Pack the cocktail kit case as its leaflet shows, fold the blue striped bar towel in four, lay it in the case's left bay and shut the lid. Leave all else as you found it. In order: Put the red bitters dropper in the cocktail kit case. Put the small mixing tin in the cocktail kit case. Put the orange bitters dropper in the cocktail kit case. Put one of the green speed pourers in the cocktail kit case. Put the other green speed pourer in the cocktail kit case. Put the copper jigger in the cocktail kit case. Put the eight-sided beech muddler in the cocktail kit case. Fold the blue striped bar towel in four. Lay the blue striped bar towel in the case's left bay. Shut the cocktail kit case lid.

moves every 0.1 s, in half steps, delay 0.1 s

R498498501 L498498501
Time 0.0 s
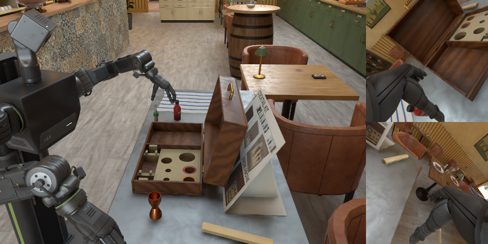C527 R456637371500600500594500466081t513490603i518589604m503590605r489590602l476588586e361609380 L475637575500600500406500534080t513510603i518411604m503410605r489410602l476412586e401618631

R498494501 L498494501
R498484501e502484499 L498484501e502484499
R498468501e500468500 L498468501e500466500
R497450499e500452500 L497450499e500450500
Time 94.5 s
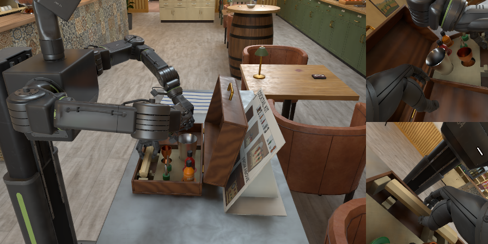C527 R467655489490599509401489504021t513523604i521557605m504557605r491536547l481536542e479585421 L498642526500600500428500569047t513491604i520431605m505431605r492467555l482467550e441583604

R496506493
R497500490
R497498490
R497500495497500499500
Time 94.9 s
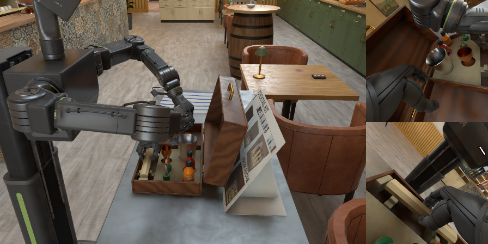C527 R467657488490599509401489504021t513523604i521556605m504557605r491536547l481536542e479587421 L498642526500600500428500569047t513491604i520431605m505431605r492467555l482467550e441583604

R497504499491500500500
R499508503487500500500e502496526
R497510504487502500500e502498530
R497510504489502501500
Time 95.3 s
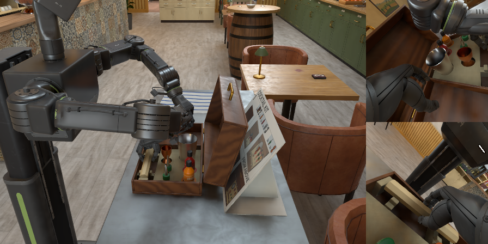C527 R467657488489599504401489504021t513523604i521557605m504557605r491536547l481536542e479586422 L498642526500600500428500569047t513491604i520431605m505431605r492467555l482467550e441583604

hold
R498508501498500501500
hold
hold
R497506499503502501500
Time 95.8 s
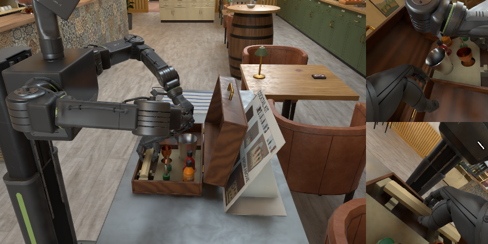C527 R467657488489599500401489505021t513523604i521557605m504557605r491536547l481536542e479586425 L498642526500600500428500569047t513491604i520431605m505431605r492467555l482467550e441582604

R499504498506504499500t502528488i497483494m501486494
R500504496
R500506496503504501500
R500510496498504501500
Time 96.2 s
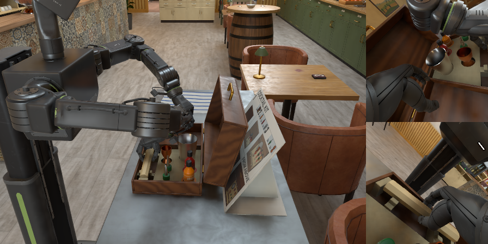C527 R467657488490599503401489506021t513523603i520557605m506557605r491536547l481536542e479586423 L498642526500600500428500569047t513491604i520431605m505431605r492467555l482467550e441582604

R499514498494502501500
R499518498489500501500
R500522500488500499500
R499520498491500500500
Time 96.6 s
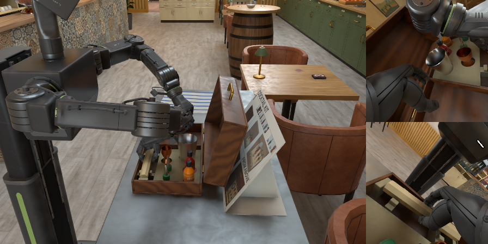C527 R467658488489599499401489508021t512524603i520557605m507557605r491536547l481536542e479586424 L498642526500600500428500569047t513491604i520431605m505431605r492467555l482467550e441582604

hold
Rt502520492i498488496m499491498
Ri498488496
Rt503521491m499492497
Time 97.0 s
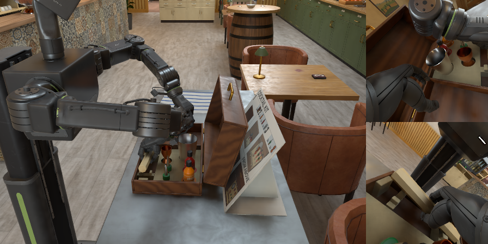C527 R467660488489599497401489508004t513532602i519549603m506548603r491536547l481536542e479587426 L498642526500600500428500569047t513491604i520431605m505431605r492467555l482467550e441582604

R499502498t502517493i499490496m499494497
R499500498t501506498i500496499m500498499
R499498498t500500499i500501500m500501500
R499496498t500499500m500502500
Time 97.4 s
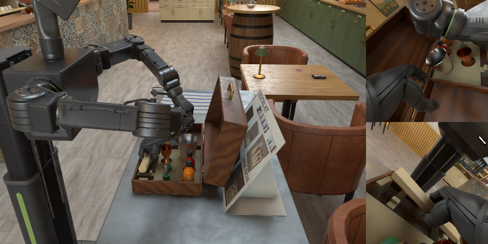C527 R467660488489599497401489508005t513531602i519550604m506548603r491536547l481536542e479587426 L498642526500600500428500569047t513491604i520431605m505431605r492467555l482467550e441582604

R501496497t500499500i500502500m500503500
R499496498t500499500i500502500
Rt500494500i500506500m500508500r500499501l500499501
Rt500489501i500509501m500511501l501497502
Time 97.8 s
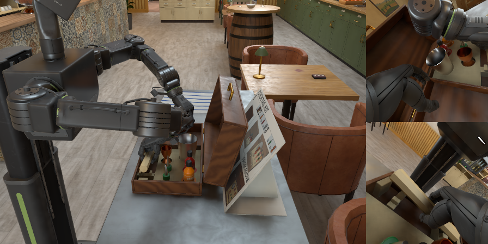C527 R467660488489599496401489508010t513529603i519552604m506551604r491536547l481536542e479587426 L498642526500600500428500569047t513491604i520431605m505431605r492467555l482467550e441582604

Rt500487502i501509501m500512501r500498505l500499503
Rt500488501m499512501r500499504l501499505
Rt500495501i501501501m499510501
Rt500500501r500500502l500500503
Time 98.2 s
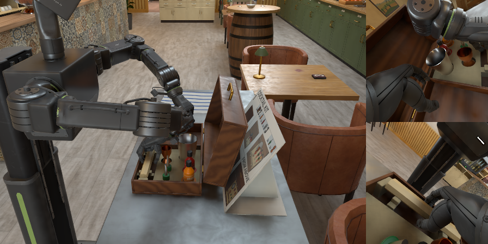C527 R467659488489599496401489508034t513515604i520562605m505561604r491534551l482534547e479587426 L498642526500600500428500569047t513491604i520431605m505431605r492467555l482467550e441582604

Rt500503500i500499500m500507502
Rr500500502l500500501
Rl501499502
Rm500506502r500500502
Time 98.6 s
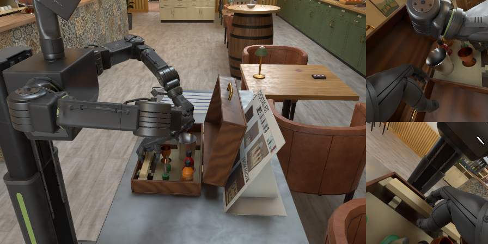C527 R467659488489599496401489508033t513517604i520562605m505563605r491534553l482533549e479587426 L498642526500600500428500569047t513491604i520431605m505431605r492467555l482467550e441582604

Ri499500500m500505502r500500502
R496498497
R495494498
R492490497m501504501
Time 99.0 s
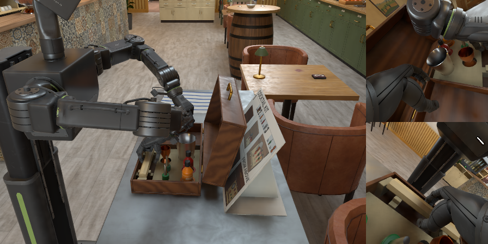C527 R467659488488599496401489508033t513517604i519563605m505564606r492534555l482533550e479587426 L498642526500600500428500569047t513491604i520431605m505431605r492467555l482467550e441582604

Ri500498500m501503501
Rm501501500
Ri501500500
R497498499m500499500
Rm500498499
Rm500497499
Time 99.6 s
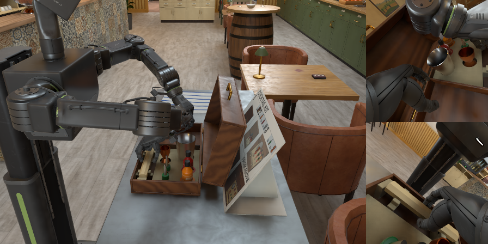C527 R466658488489599496401489508033t513517604i520562605m506565606r492534555l482533550e479586426 L498642526500600500428500569047t513491604i520431605m505431605r492467555l482467550e441582604

Ri500499500
Rt500504500i500495500m500494500
hold
Ri500495500m500495500
Rt499503501i499500500m499500500
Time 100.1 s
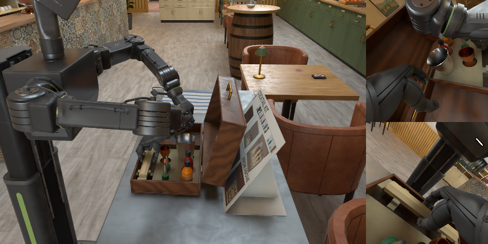C527 R466658488489599496401489508027t513520604i520559606m506560606r492534555l482533550e479586426 L498642526500600500428500569047t513491604i520431605m505431605r492467555l482467550e441582604

R499500498t499503501
Rt500502499i499496499m500497499
Rt501508497i499492498m500492497r500500498l500500498
Rt502514495i499488497m500489496
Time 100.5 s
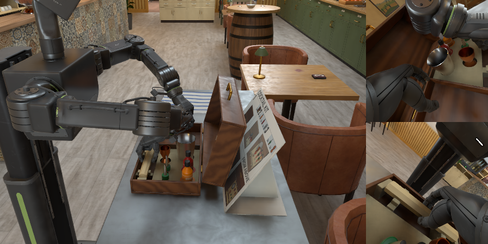C527 R466658488489599496401489508025t512522605i520559606m505560606r492534555l482533550e479586426 L498642526500600500428500569047t513491604i520431605m505431605r492467555l482467550e441582604

R499500498501500506500t502515495r500500498l501500498
R502498499502500512500r500500498l501500498e500512509
R504500498501500520500t501515496r500500498e499512512
R504502498502500521500r500500498l500500498e500502522
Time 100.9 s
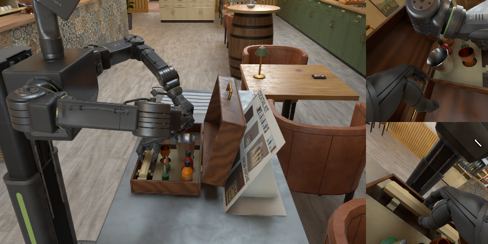C527 R466658488485599497401486508022t513523604i520557605m506557605r492534553l483533548e479587426 L498642526500600500428500569047t513491604i520431605m505431605r492467555l482467550e441582604

R504502498502500521500r500500498l500500498e501490533
R504504498501500520500e501478540
R504504498500500513500r500500498l500500498e499476532
hold
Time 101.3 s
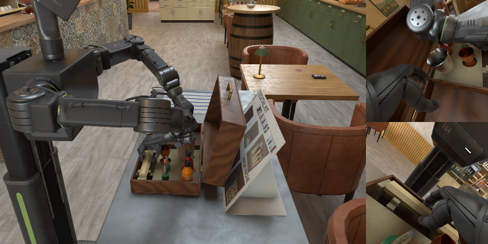C527 R466658488473596498404473508022t513523604i520557605m506558605r492534550l482533546e479586430 L498642526500600500428500569047t513491604i520431605m505431605r492467555l482467550e441582604

hold
Rr500501498l500501499
hold
hold
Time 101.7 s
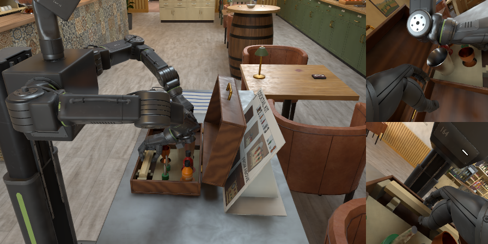C527 R467658488470595498405470508022t513523604i520558605m506558605r492534548l482533544e479584433 L498642526500600500428500569047t513491604i520431605m505431605r492467555l482467550e441582604

R498502496500500491500
R496502497500500482500e501492484
R495504498498500474500r500501499l500501499e501492479
R495504498499500471500e501494479
R495504498500500478500
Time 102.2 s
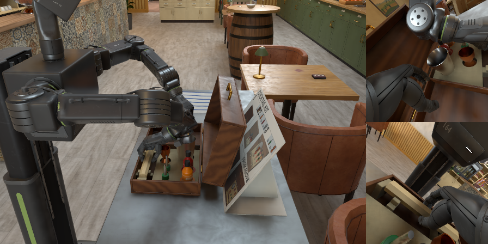C527 R466658488478597497403478508022t513523604i520558605m506558605r492535548l482534544e479582431 L498642527500600500428500569047t513491604i520431605m505431605r492467555l482467550e441583604

R496504497500500487500
hold
hold
Rt501513496i499491498m499492498
